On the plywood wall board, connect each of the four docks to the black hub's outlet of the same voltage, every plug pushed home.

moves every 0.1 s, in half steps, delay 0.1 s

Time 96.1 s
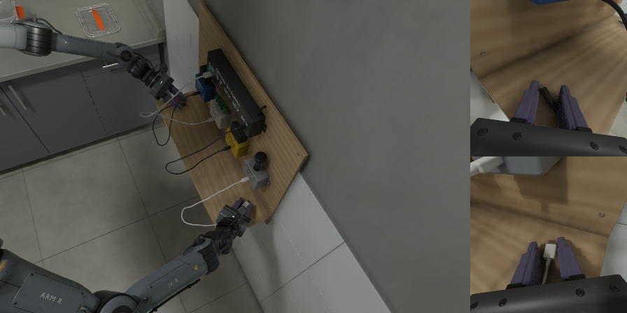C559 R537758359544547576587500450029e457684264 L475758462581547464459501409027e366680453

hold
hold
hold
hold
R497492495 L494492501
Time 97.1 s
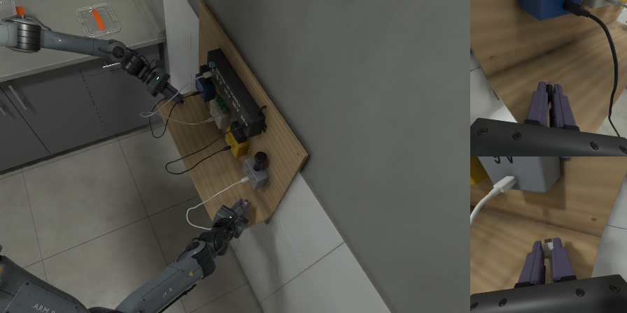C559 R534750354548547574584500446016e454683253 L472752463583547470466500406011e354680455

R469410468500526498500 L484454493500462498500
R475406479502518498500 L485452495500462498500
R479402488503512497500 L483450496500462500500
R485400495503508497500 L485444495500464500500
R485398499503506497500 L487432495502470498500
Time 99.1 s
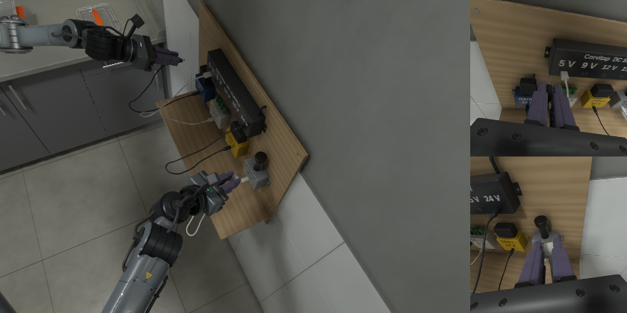C559 R520688346567543560567499426016e453662228 L478673433586541531535500406011e359680454

L552500419499488504500
R500500500 L556516416497488507500
L559530422497490507500
L559544434497494507500
L554548456497496505500
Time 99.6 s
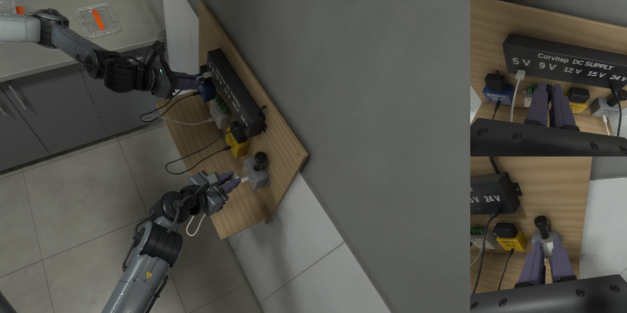C559 R521688346567543560567499426016e453662228 L492675413580545540544500410011e383670452

L542544477
L527532490
L512514497
L502502500
hold
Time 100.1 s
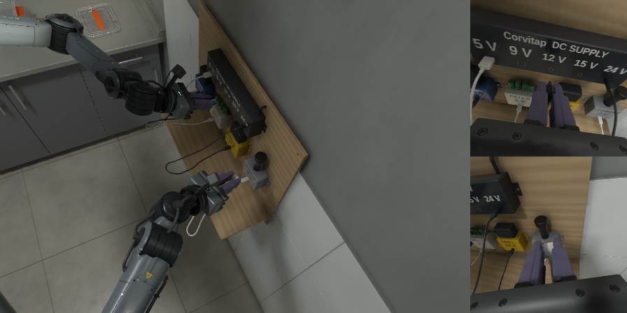C559 R520688346567543560567500426016e453662228 L502685407579547541546500411011e393668446

hold
hold
L516500507500494500500
L530500514500488500500
L529498512500490500500
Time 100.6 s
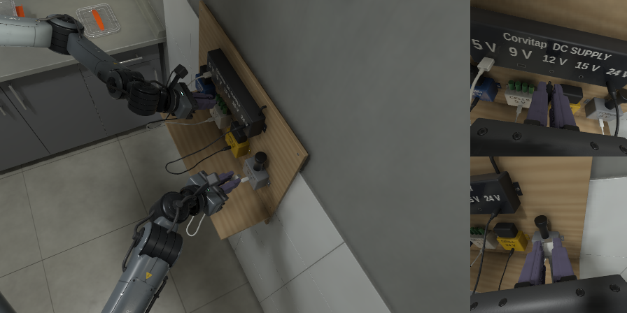C559 R520688346567543560567500426016e453662228 L504685408577547543549500413011e394668445

L518500508
L513500505500498500500
L513498505
L513498505
L512498508
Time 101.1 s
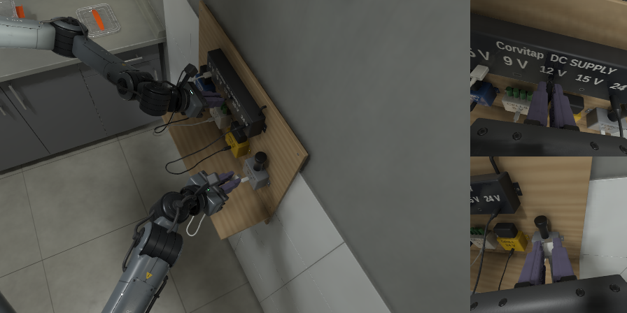C559 R520688346567543560567500426016e453662228 L509685410575547546552500415011e398667442

L514496509
L517494511
L521494512
L523492513502500498500
L521492514
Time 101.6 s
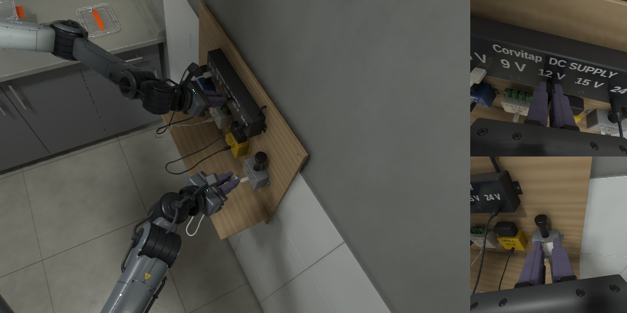C559 R520688346567543560567500426016e453662228 L511685411575548546552500415011e399668441

hold
hold
L510494508
L505496505
L500498500
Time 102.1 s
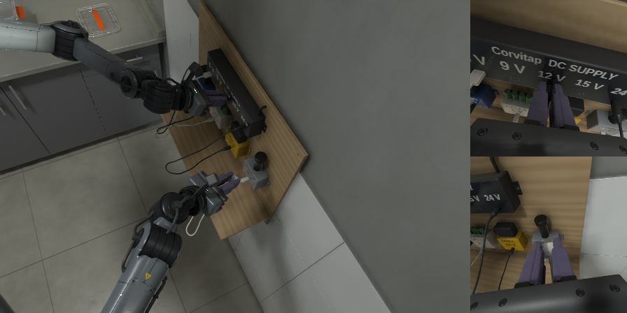C559 R520688346567543560567500426016e453662228 L511685411575548545552501414011e399668440

L495500497
hold
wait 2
L495500497500500500519
hold
hold
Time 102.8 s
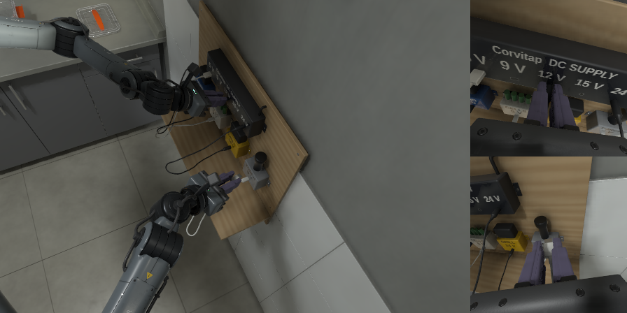C559 R521688346567543560567499426016e453662228 L511685411576547546552500414011e398667442

hold
hold
L498500498
hold
hold
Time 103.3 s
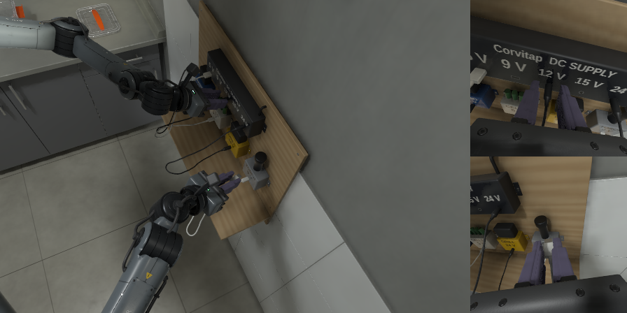C559 R520688346567543560567500426016e453662228 L510684410576547546552500414030e398667442

R494492511 L493492495
R485478528500504500500 L481478490
R478464548502506500500 L470464486
R468452562502508498500 L462452484
R462448572502510498500 L453450490502502500500
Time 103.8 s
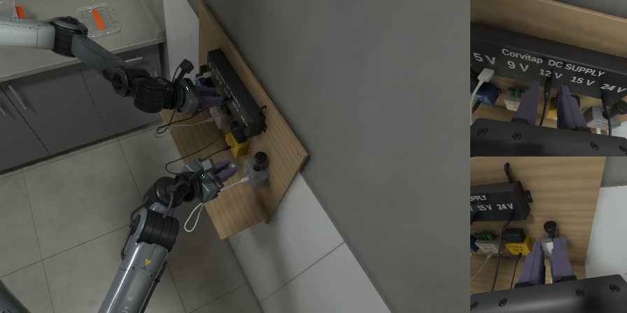C559 R517682354569542559565500424016e456666233 L505679408576547546552500414030e398667442

R463454575502510500500 L444454506502506498500
R462464582502508500500 L436462528503510493500
R461476586500508500500 L435474551504514491500
R460484588500508500500 L434482563506516490500
R460490590500508500500 L432484566506518489500e379518548
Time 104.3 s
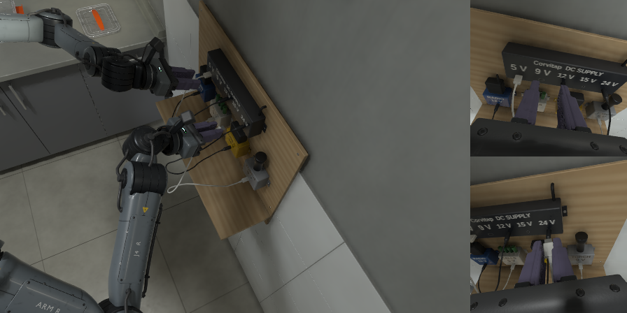C559 R506672376574541553558500419016e464675258 L489668415582542540544500410030e384669452

R464496588500508500500 L436490563504518491500e370538524
R465502585500508500500 L438500562503518493500e369550500
R467508585498508502500 L438510562501518496500e374532496
R468520587495510507500 L436524565500518502500
R473534586494512510500 L434530565501520504500
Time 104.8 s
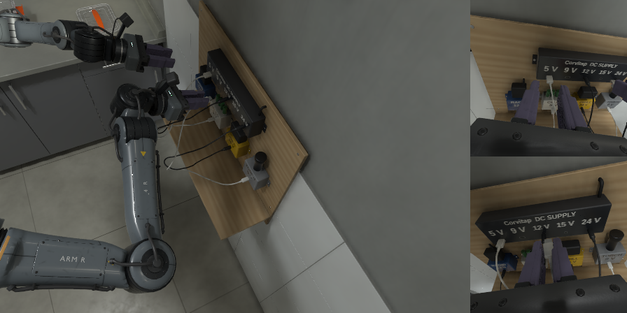C559 R497672400578542546551500414016e475665285 L471668432590535526527500404030e350678458

R488542578497510507500 L434534565499520504500
R499546564499506504500 L436536563497520505500
R508542545 L437534559499520504500
R508530527 L444530553499516504500
R504514511 L458522542499512504500e450402515
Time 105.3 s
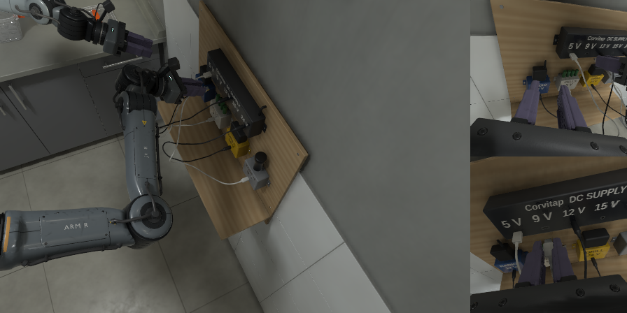C559 R495683418579547540545500411016e471665307 L453677450591539509509501400030e318656467

L475514526500510502500e473434508
L490506510e491468504
Le496494501
hold
L500500500
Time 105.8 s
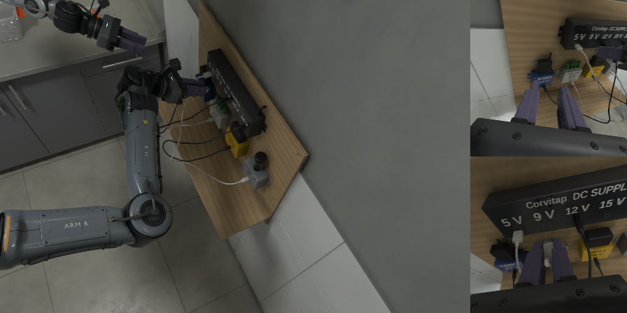C559 R496684419579547540546500411016e471665308 L449680454591541503503500400030e311640469

R507502503
R523502511
R530500516
R525500513
R516500509
